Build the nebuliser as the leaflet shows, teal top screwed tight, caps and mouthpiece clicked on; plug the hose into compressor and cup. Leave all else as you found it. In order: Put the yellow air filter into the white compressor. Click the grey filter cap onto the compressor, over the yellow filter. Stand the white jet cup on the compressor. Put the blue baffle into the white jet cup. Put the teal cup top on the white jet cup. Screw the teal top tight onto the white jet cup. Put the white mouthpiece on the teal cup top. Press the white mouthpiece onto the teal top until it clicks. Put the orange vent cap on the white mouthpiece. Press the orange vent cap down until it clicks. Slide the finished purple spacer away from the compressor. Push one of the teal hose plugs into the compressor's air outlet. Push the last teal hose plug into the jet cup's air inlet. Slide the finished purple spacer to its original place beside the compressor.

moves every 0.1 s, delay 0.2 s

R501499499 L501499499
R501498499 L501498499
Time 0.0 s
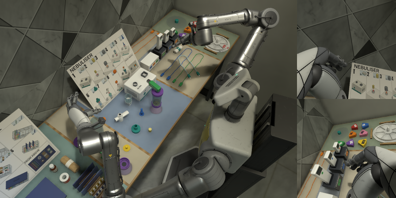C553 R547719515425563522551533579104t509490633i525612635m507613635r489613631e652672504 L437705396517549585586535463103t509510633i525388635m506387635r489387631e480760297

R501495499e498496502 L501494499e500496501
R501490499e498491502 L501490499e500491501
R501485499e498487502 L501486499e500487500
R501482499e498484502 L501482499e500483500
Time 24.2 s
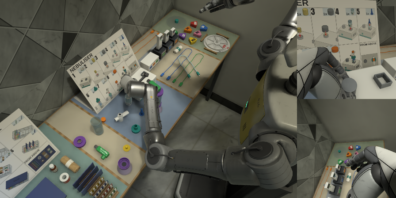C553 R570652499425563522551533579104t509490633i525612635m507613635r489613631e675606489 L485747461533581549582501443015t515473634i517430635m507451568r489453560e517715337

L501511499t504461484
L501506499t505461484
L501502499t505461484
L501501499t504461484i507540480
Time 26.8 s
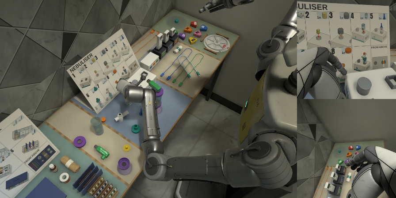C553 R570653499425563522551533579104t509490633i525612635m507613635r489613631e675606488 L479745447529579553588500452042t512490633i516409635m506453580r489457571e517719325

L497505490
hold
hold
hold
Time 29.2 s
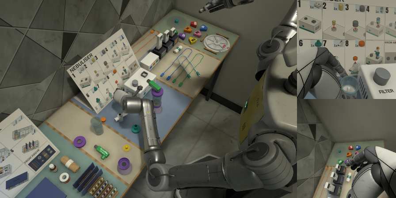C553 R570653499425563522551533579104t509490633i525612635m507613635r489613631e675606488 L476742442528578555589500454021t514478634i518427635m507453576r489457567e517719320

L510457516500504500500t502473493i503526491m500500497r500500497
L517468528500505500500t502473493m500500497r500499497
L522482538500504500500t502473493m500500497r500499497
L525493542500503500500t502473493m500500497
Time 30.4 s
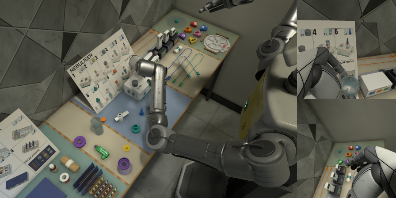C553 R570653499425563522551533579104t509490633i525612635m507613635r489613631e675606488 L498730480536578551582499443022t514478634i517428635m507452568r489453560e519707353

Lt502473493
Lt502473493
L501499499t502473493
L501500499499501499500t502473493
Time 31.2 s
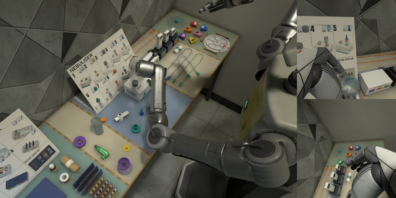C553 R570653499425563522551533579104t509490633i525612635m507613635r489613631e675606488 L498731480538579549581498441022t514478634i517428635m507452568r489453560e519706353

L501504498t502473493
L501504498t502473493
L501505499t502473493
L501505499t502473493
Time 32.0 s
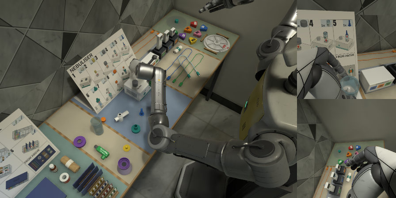C553 R570653499425563522551533579104t509490633i525612635m507613635r489613631e675606488 L498736480537579549581498441022t514478634i517428635m507452568r489453560e520708353

Lt502473493
Lt502473493
Lt502473493
Lt501479495i502520494
Lt501493499i501507499
Lt500501500i501500500
Li501500500
L501500499i500499500
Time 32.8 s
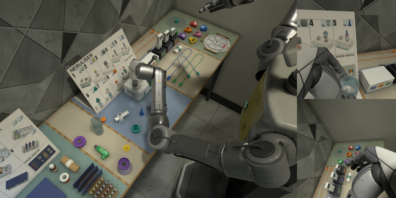C553 R570653499425563522551533579104t509490633i525612635m507613635r489613631e675606488 L498736480537579549581498441023t514479634i517427636m507452568r489453560e520708353

Lt500501500
Lt500502500i500497500
Lt499506500i500491500m500501503r500502503
L501496498t499508500i500488500m500500506r500503507
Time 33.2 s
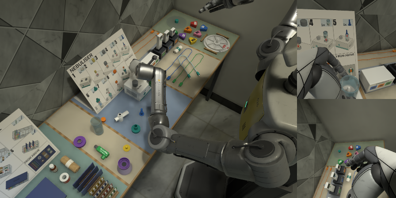C553 R570653499425563522551533579104t509490633i525612635m507613635r489613631e675606488 L498736480537579549581498441026t513481634i517425636m507452568r489453560e520708354

L501490498t499505500i499491500m500500506r500503507
L500481499t500501500m500500507r500501506
L501468499500499500500t500498500m500501506r500500504
L501457497500497501500r500500503e490484503
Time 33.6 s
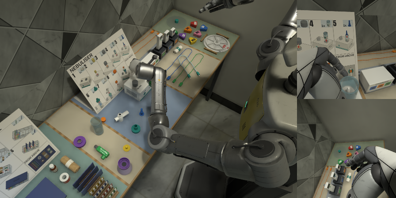C553 R570653499425563522551533579104t509490633i525612635m507613635r489613631e675606488 L498734480537579549581498441038t512487634i516413636m507452574r489456567e519707354

L501452490500494501500m500500502e488486498
L501455481500492500500m500500501e488490492
L500472465500491500500r500500501e483495475
L500489452500491500500e488509464
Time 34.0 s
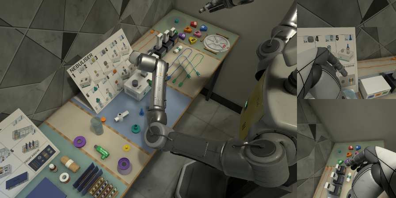C553 R570653499425563522551533579104t509490633i525612635m507613635r489613631e675606488 L498713476532579552586499448036t513486634i516413636m507453580r489456571e514702352

L500498445500491500500e497521461
L500500444499491500500
L500501445499492500500
L500503446499492500500
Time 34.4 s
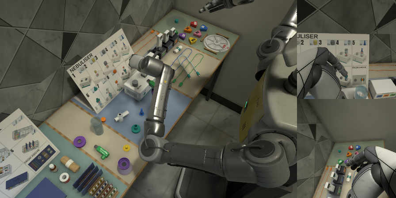C553 R570653499425563522551533579104t509490633i525612635m507613635r489613631e675606488 L497710457525579556592500460036t513486634i516413636m507453580r489456571e511709335

L500511447499490500500e506519460
L500521451499489500500
L500535462499490500500
L501546474499490500500
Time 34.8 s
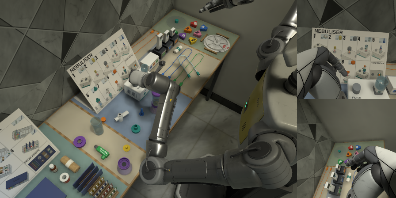C553 R570653499425563522551533579104t509490633i525612635m507613635r489613631e675606488 L496715432515580559597500476036t513486634i516413636m507453580r489456571e515718317

L502552486499490500500e526526485
L502553495499491500500e525522492
L501552498500492500500e526521497
L502548498500492500500e525520499
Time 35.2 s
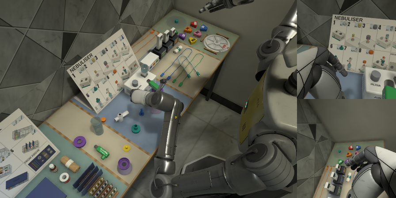C553 R570653499425563522551533579104t509490633i525612635m507613635r489613631e675606488 L496736425506580559600500490036t513486634i516413636m507453580r489456571e526729310

L502536498500494501500
L501522499500496501500
L501510499
L501503499
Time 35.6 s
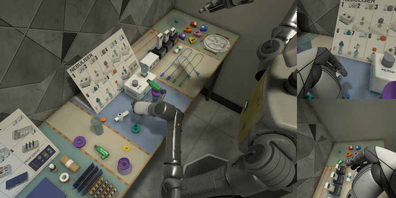C553 R570653499425563522551533579104t509490633i525612635m507613635r489613631e675606488 L496752425501580560600500499036t513486634i516413636m507453580r489456571e534736310

hold
hold
L500506498i500502500
L500513498500501499500t500497500i500505500
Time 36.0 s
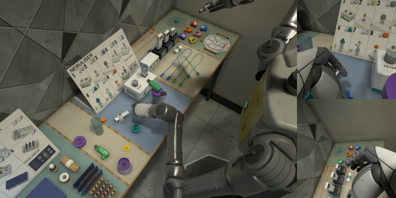C553 R570653499425563522551533579104t509490633i525612635m507613635r489613631e675606488 L496754425500580560600500500036t513486634i516413636m507453580r489456571e535736310

L500514499
L500510499i500506500
L501506499t500497500i500506500
L501503499i500507500
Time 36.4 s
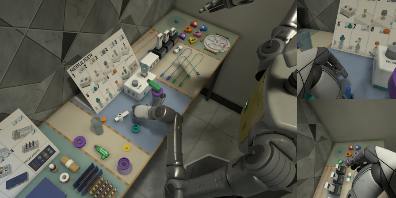C553 R570653499425563522551533579104t509490633i525612635m507613635r489613631e675606488 L496759425501580559600499499031t513483634i516418636m507453580r489456571e537737309

Lt501497500i500507500e498498499
Lt501496500i500507500
Lt501495500i500507500
Lt501495500i500507500
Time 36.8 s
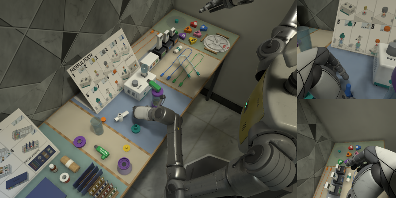C553 R570653499425563522551533579104t509490633i525612635m507613635r489613631e675606488 L496760425501580560600500499024t514480634i516426636m507453580r489456571e537737309

Lt501495500i501507500
Lt501495500i501508499
Lt501495500i501507499
Lt501495500i501506500
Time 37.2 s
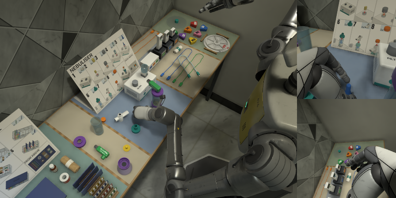C553 R570653499425563522551533579104t509490633i525612635m507613635r489613631e675606488 L496760425501580560600500499014t514474634i517434636m507453580r489456571e537737309

Lt501495500i500504500
Lt501495500i500505500
Lt501495500i500504500
Lt500497500
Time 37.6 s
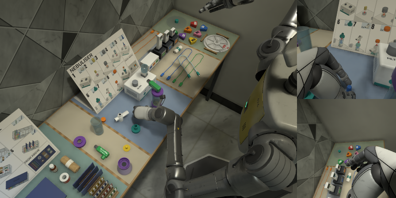C553 R570653499425563522551533579104t509490633i525612635m507613635r489613631e675606488 L496760425501580560600500499004t516467634i518442636m507453580r489456571e537737309

L501498499t500495499i501506498r500500499
L501491499t501489497i502511496m500500497r500500497
L500481500t502484495i503513494
L500466503500503500500t502482494i502510495m500500496r500500497e485490505
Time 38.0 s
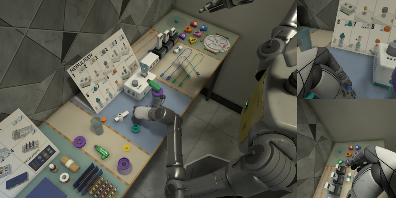C553 R570653499425563522551533579104t509490633i525612635m507613635r489613631e675606488 L496759425501580560600499499002t515468635i518446635m507453579r489456570e536737309

L500454506500506500500t502483495i501509496m500500497r500500497e476484507
L500448508500508500500t502483495m500500497r500500497e472479510
L500445510500509500500t502483495i501508496m500500497r500500497e471476512
L500443511500510500500e470473514
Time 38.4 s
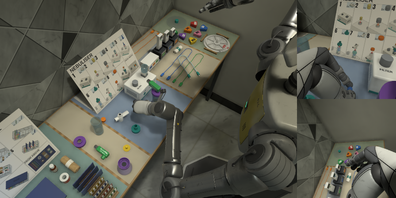C553 R570653499425563522551533579104t509490633i525612635m507613635r489613631e675606488 L496741428505580559600500491002t515468635i518447635m507453575r489456566e528730312

L500444511500510500500t502483495m500500497r500499497e471471516
L500445514500511500500e472468518
L500447519500511500500m500500497r500499497e473466522
L500456530500511500500e478467530
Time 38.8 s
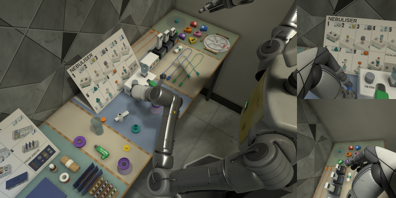C553 R570653499425563522551533579104t509490633i525612635m507613635r489613631e675606488 L496720433513580558598500478002t515468635i518447635m507453572r489456563e515718319

L500468542500511500500m500499498r500499498e485469537
L501481550500511500500
L502493553501510500500e494471538
L501503554501510500500e495470535
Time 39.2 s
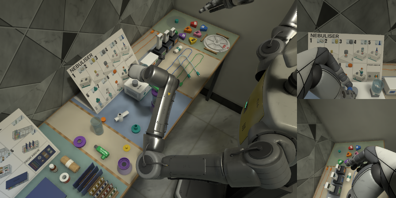C553 R570653499425563522551533579104t509490633i525612635m507613635r489613631e675606488 L496703451524581554592499460002t515468635i518447635m507452569r489454560e508704334

L500511551501510500500e502478536
L500523545501509500500e510491533
L500532537501508500500e514499528
L500530521e512504517
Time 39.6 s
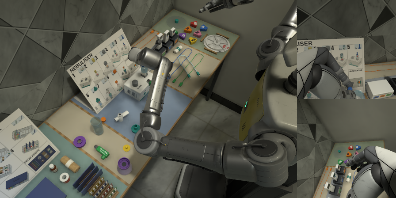C553 R570653499425563522551533579104t509490633i525612635m507613635r489613631e675606488 L497706472532581550585498447002t515468635i518447635m507452569r489454560e508694350

L500524506501501501500e509509506
L501514499t503482495i501507497m500499499r500499500
hold
hold
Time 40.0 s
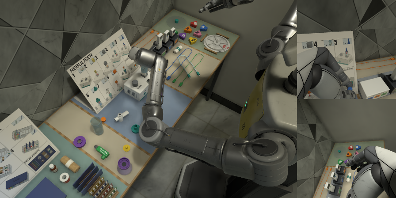C553 R570653499425563522551533579104t509490633i525612635m507613635r489613631e675606488 L497718480535581548582499442002t515468635i518447635m507452569r489454560e512696354

hold
hold
hold
L499500499499500497500
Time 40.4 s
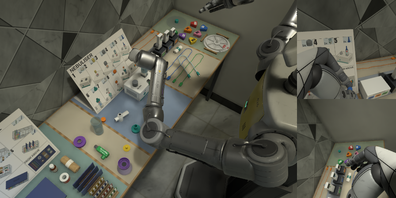C553 R570653499425563522551533579104t509490633i525612635m507613635r489613631e675606488 L497718480535581548582499442003t515468635i518447635m507451568r489453560e512697354

L498500500497500494500
L498500500496500494500
L499501500496500495500
L500503500498500496500
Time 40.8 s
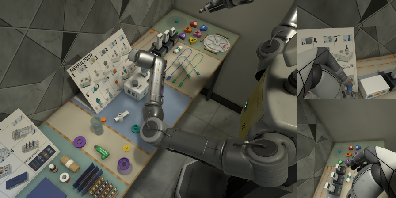C553 R570653499425563522551533579104t509490633i525612635m507613635r489613631e675606488 L497719481540580545581492443003t515468635i518447635m507451568r489453560e512694356

L501504499
L501507498
L501510498
L501512498
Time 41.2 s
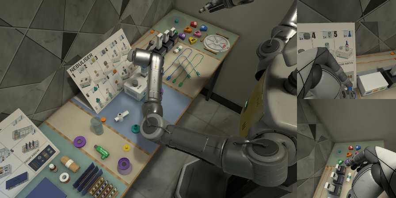C553 R570653499425563522551533579104t509490633i525612635m507613635r489613631e675606488 L497721481543579544581487443003t515468635i518447635m507451568r489453560e513694357

L500513499
L500513499t505482494i501506497
L501512498
L501507498
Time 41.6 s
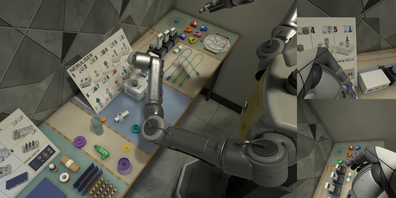C553 R570653499425563522551533579104t509490633i525612635m507613635r489613631e675606488 L496727481543579544581488443003t515468635i518447635m507451568r489453560e514697357

L501502498t504483495i501507497
Lt504483495i501507497
L501500499t504483495i501507497
Lt505482495
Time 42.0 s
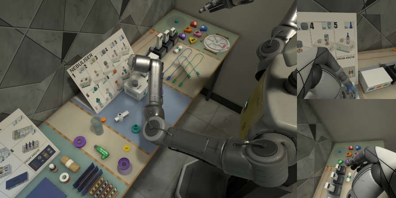C553 R570653499425563522551533579104t509490633i525612635m507613635r489613631e675606488 L497729481543579544581488443002t516467634i518446635m507451568r489453560e515698356

Lt505482495
Lt505482495
Rr500499500 Lt505482495
Rr499479500 Lt505482495
Ri501500500r499445485 Lt505482495
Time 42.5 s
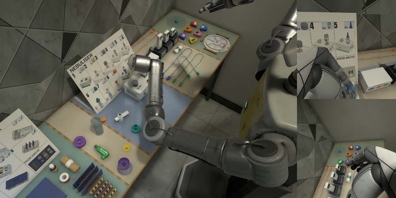C553 R570653499425563522551533579104t509490633i525612635m507613635r489612631e675606488 L497729481543579544581488443002t516467634i518446635m507451568r489453560e515698356

Rr500437458 Lt505482495
Rr501458444 Lt505482495
Rr502486459 Lt505482495
Lt505482495i501507497
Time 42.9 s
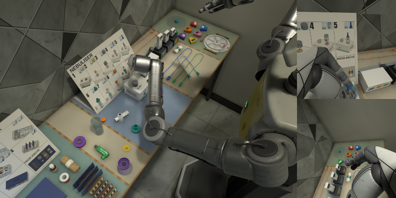C553 R570653499425563522551533579104t509490633i526612635m507613635r488545591e675606488 L497729481543579544581488443002t516467634i518446635m507451568r489453560e515698356

Rr501500494 Lt505482495
R500499497t501504501i500498501m500498500r500500498 Lt504486496i501505498
R496499492500499499500t501507501i500494501m500495500 Lt501495499i500502500
R490499486500498498500t501509500i500491500m500492500 L501499499t500501500i500499500
